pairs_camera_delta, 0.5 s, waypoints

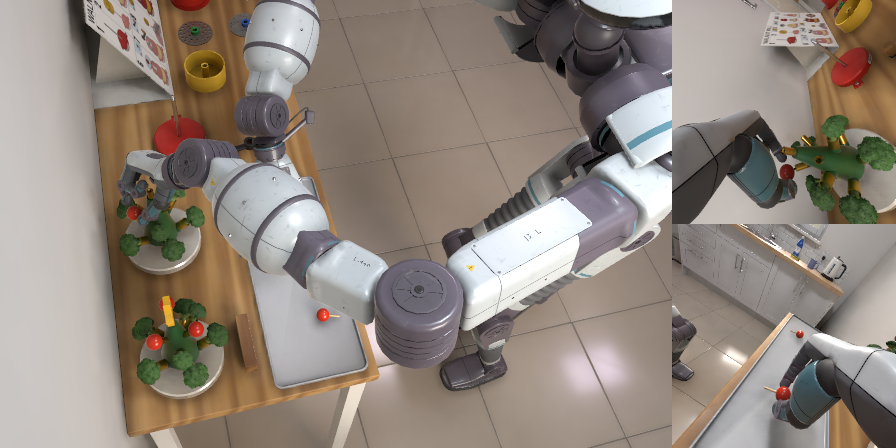R -93 -11 1462, -2 51 86, 32 82 -48, 10, tips 21 35 153, 24 76 154, 9 55 79. L -384 -33 1285, -48 69 54, 65 70 -30, 19, tips 22 -30 153, 23 -83 154, 9 -55 80. Base. Camera 1279, 8 -53 -85

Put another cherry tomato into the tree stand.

R: position x=-110 y=-58 z=-79 rotation rx=-4.0 ry=+4.8 rz=+31.9 grip=-10 thumb thumb_x=+1 thumb_y=+9 thumb_z=-2 index index_x=+1 index_y=-8 index_z=-2 middle middle_x=+0 middle_y=+0 middle_z=+0 | L: position x=+52 y=+2 z=-42 rotation rx=+7.3 ry=+16.3 rz=+1.7 grip=+4 thumb thumb_x=+0 thumb_y=+2 thumb_z=+0 index index_x=+0 index_y=-5 index_z=+0 middle middle_x=+0 middle_y=+0 middle_z=+12 | base forward=+0 left=+0 turn_left=+0.0
